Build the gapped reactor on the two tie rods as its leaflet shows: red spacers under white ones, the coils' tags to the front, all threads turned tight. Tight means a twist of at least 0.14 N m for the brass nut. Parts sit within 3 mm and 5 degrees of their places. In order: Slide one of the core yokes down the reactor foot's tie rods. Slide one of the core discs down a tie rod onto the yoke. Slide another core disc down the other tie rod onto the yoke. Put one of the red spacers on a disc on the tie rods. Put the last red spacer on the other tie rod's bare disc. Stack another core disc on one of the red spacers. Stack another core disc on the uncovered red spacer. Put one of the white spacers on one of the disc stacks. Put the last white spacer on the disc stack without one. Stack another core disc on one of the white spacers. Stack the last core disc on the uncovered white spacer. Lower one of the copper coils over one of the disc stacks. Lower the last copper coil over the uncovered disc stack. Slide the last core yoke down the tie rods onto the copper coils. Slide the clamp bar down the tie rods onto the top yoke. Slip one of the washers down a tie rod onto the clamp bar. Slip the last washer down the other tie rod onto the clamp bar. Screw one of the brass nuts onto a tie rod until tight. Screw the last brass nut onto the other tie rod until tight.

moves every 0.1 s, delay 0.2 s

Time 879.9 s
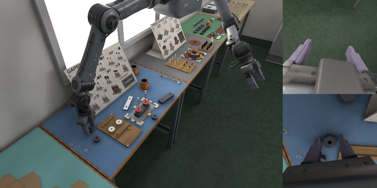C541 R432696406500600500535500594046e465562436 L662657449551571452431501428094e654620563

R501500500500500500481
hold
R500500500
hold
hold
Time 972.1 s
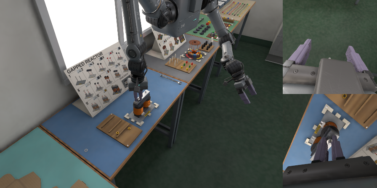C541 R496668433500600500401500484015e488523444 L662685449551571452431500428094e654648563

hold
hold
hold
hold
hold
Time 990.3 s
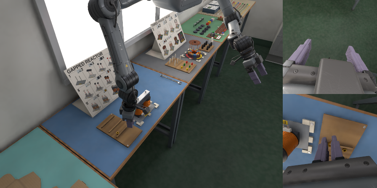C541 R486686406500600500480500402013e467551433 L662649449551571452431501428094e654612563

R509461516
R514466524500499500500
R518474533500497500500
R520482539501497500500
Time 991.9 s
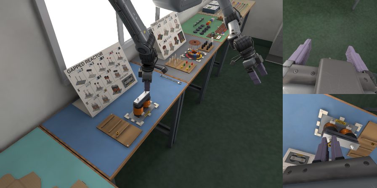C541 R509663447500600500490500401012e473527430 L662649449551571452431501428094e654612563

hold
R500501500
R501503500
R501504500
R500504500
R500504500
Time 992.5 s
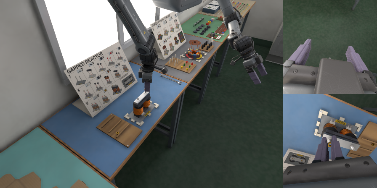C541 R509663447500600500490500401012e473528430 L662649449551571452431501428094e654612563

R500504500
R500504500
R500505500
R500505500
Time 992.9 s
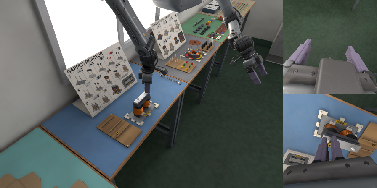C541 R509665447500600500490500401012e472530430 L662649449551571452431501428094e654612563

R500504500
R500500500
hold
hold
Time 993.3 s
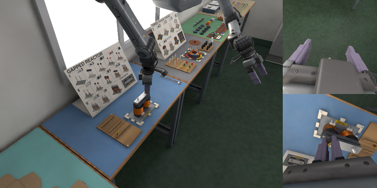C541 R509667447500600500490500401012e472532430 L662649449551571452431500428094e654612563

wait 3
R500500500500504500506
R499500499500523500500
R499500497501544500500
R498500497501553500500
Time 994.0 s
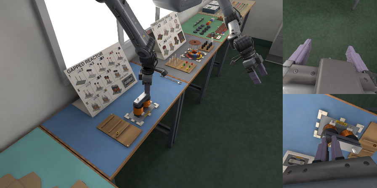C541 R509667447500600500487500401012e472532430 L662649449551571452431501428094e654612563

R497500497500555500500
R497500498500555500500
R496500499500555500500
R496500500500555500500
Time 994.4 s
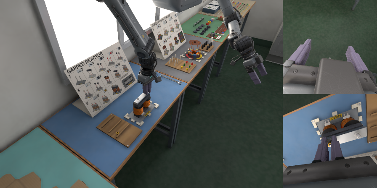C541 R508667446500600500423501437012e471532431 L662649449551571452431500428094e654612563

R496500501500555501500
R496500502500555501500
R496500502501555500500
R497500503501555500500
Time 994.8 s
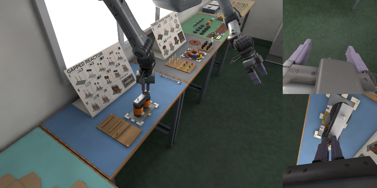C541 R506667445500600500401500516012e470531431 L662649449551571452431500428094e654612563

R498500504500555500500
R499500504500555500500
R499500505501555500500
R500500505501555500500
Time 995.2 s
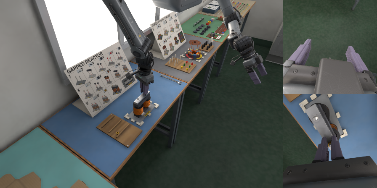C541 R505667446500600500447500585012e470530432 L662649449551571452431500428094e654612563

R501500505501555500500
R502500504500555500500
R503500504500555500500
R504500503500555500500
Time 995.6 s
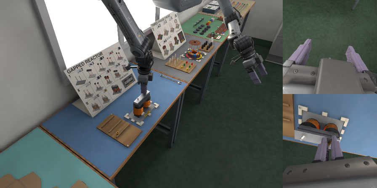C541 R504667448500600500529500596012e469531433 L662649449551571452431500428094e654612563

R504500502500555500500
R505500501500555499500
R504500501500552499510
R503500500500532499507
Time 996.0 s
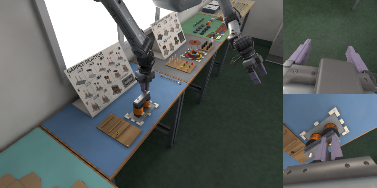C541 R506667450499600500591501541012e468533433 L662649449551571452431501428094e654612563

R501500500500510500500
hold
hold
hold
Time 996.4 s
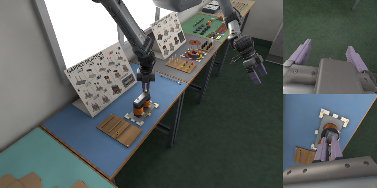C541 R507667450500600500600500492013e468533433 L662649449551571452431500428094e654612563

R499500500500496500500
R498500499500478500500
R497500498500459500500
R497500497500451500500
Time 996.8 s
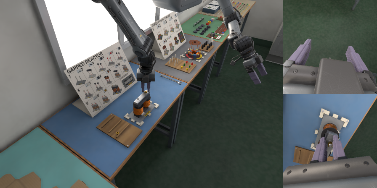C541 R507667450500600500600500495019e468533433 L662649449551571452431501428094e654612563

R498500498500450500500
R499499498500450500500
R500499497500449500500
R500500497500449500500
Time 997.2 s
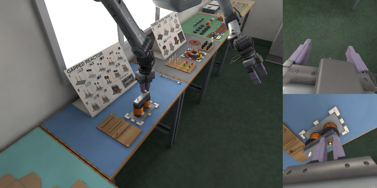C541 R506667449500600500585500552019e468532433 L662649449551571452431501428094e654612563

R500500498500449500500
R501500498500449500500
R501500498500450500500
R501500499500449500500
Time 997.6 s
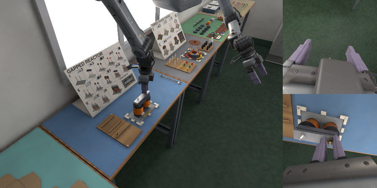C541 R506667448500600500514500599019e469531432 L662649449551571452431501428094e654612563

R502499499500449500500
R502499500500450500500
R501500501500449500500
R501500501500449500500
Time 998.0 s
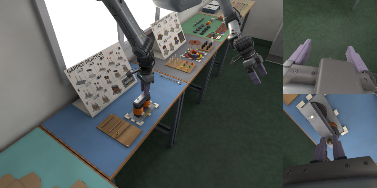C541 R506667447500600500440500580019e469531432 L662649449551571452431501428094e654612563

R501500501500453499490
R500500501500471499500
hold
R500500500
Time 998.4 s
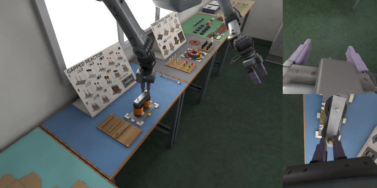C541 R507667447500600500403500524019e470531431 L662649449551571452431501428094e654612563

hold
hold
hold
hold
